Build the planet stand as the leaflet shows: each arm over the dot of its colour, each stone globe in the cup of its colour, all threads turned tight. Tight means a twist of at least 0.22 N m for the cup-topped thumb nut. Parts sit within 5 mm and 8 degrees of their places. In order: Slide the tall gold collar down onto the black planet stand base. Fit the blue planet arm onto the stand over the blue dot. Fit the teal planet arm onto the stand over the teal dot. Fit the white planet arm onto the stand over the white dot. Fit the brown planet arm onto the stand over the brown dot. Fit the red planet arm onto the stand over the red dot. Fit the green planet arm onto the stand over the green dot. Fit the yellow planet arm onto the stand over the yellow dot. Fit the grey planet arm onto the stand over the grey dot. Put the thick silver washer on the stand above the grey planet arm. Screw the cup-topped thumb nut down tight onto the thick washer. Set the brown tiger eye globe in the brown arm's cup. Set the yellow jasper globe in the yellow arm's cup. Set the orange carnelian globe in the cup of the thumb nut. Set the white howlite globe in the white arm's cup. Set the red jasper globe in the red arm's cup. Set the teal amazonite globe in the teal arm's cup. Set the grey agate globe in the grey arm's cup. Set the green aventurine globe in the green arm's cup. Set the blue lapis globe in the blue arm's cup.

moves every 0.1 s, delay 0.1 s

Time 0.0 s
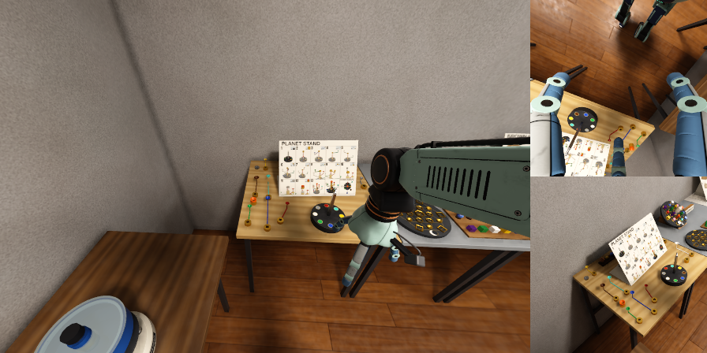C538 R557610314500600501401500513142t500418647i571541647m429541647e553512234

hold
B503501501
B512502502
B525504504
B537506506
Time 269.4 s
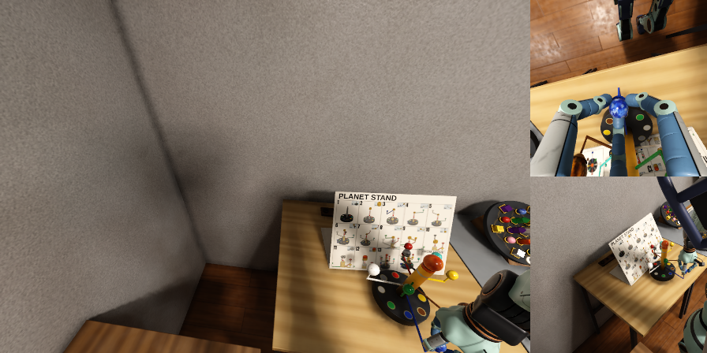C538 R606653278500600500438500578023t500481647i517510646m483510647e569517249

hold
hold
Rt500504499i497498499m505497498
Rt500501500i499499500m502499500
Rt500499500i501501500m499501500
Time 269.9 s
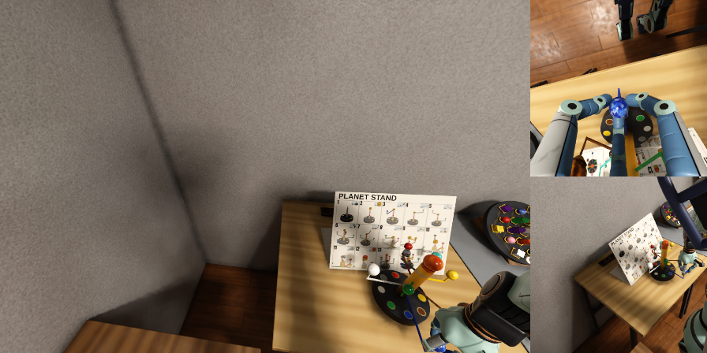C538 R606653278500600500438500578023t500481647i517510646m483510647e569518249

Rt500497500i503502500m497501500
Rt500495500i504503500m495502500
Rt500493500i506503500m494503500
Ri504502500m496502500
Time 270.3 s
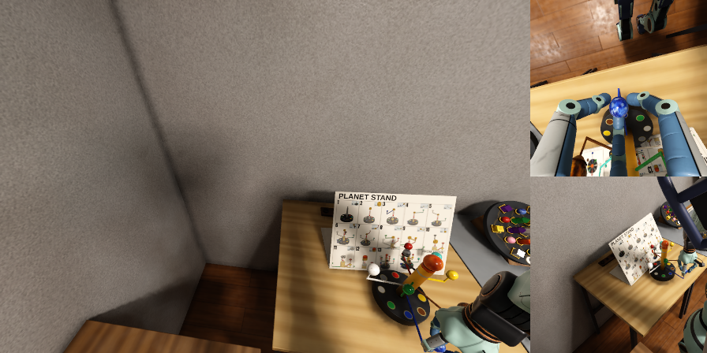C538 R606653278500600500438500578029t500478647i520511646m480511647e569517249

Rt500497500i502501500
R500499500
R500491500
R500484500
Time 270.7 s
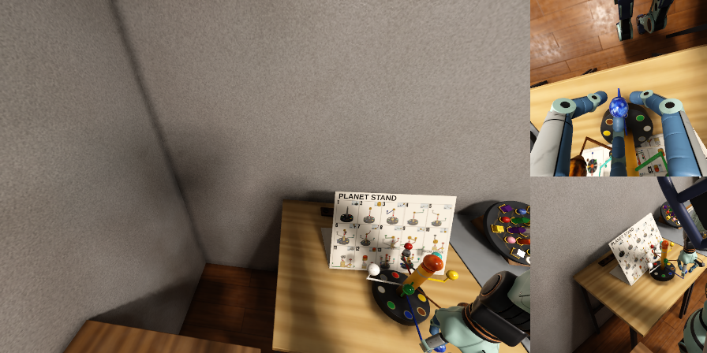C538 R606653278500600500438500578038t500473647i523513646m477513647e569517249

R501485499
R503489496
R509485487500500501500
R515478477
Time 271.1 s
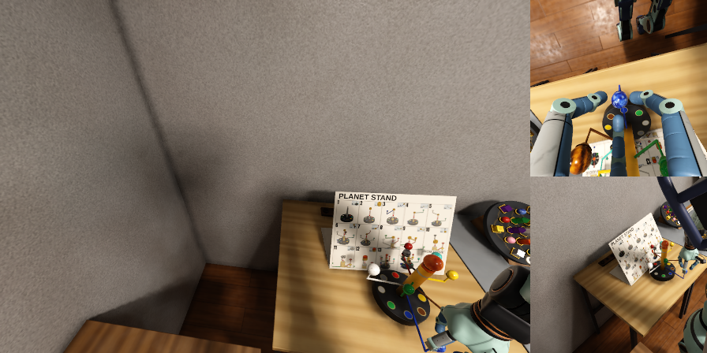C538 R606647278500600500438500578038t500473647i523513646m477513647e565515244

R520472468
R523468464
R523470465
R522473468
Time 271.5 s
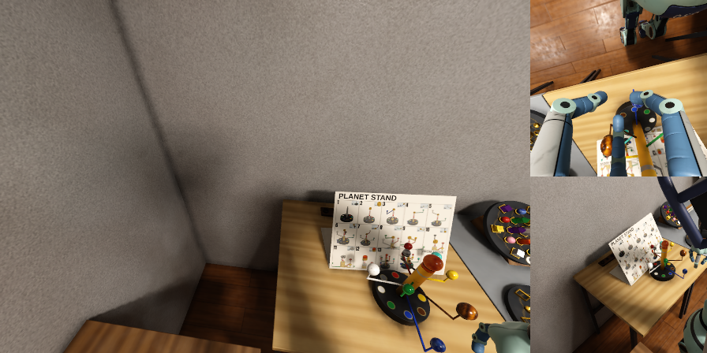C538 R614635265500600501438499578038t500473647i523513646m477513647e558513236

R517480476
R512487484
R506494492
hold
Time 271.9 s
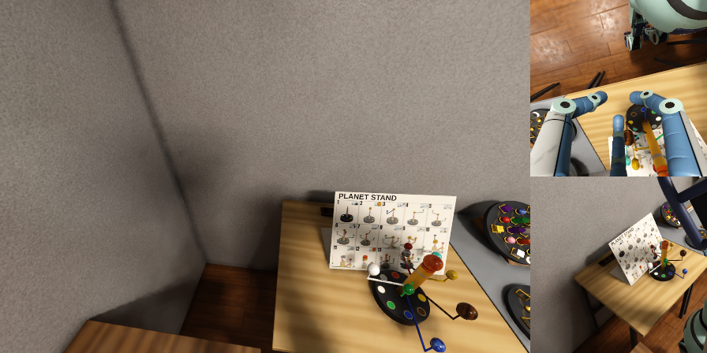C538 R622626254500600500438499578038t500473647i523513646m477513647e555513233

hold
hold
hold
hold
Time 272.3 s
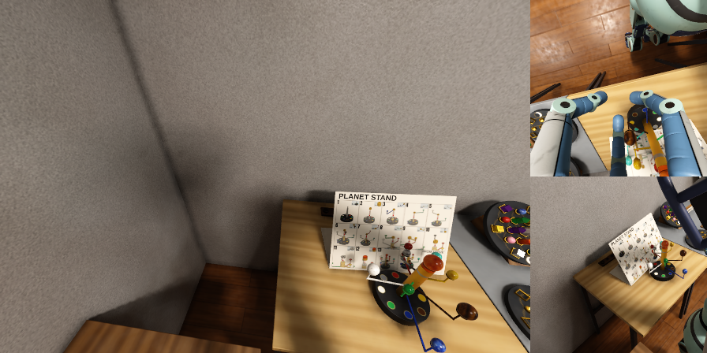C538 R622626253500600500438500578038t500473647i523513646m477513647e555512233

hold
hold
hold
hold
